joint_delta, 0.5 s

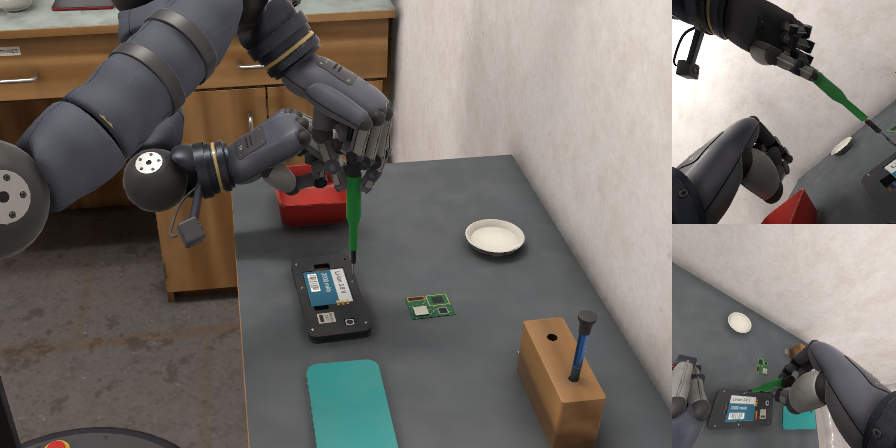R joints 21 18 -51 112 -9 -96 54, 471 -90 1024, 1 -14 -99, 99 -13 3, 3, tips 15 34 124, 16 59 125, 6 45 63, -10 43 56, -22 42 50. L joints 18 9 -86 73 -75 -95 104, 455 31 962, 82 31 -49, -51 -1 -86, 0, tips 21 -44 80, 18 -48 125, 6 -43 74, -10 -40 67, -22 -39 60. Torso joints 921. Base. Camera 509 -868 1489, -6 83 -56, 100 7 -1

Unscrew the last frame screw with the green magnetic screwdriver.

R501433511449425408578497t503518494i503482493m500500500r500499500l500500500 L500500500500500500501500t500500499i500500500m500500500r500500500l500500500 B500500500
